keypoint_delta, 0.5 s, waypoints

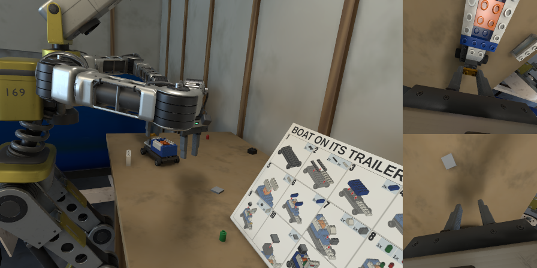R -13 316 872, 0 100 0, -71 0 -70, 37. L -173 331 1123, -11 98 15, -81 0 -58, 31. Base. Camera 419, 2 27 96, 100 -9 0

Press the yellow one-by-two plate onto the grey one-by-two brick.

R500500500 L500509499506500506490500494 B500500500
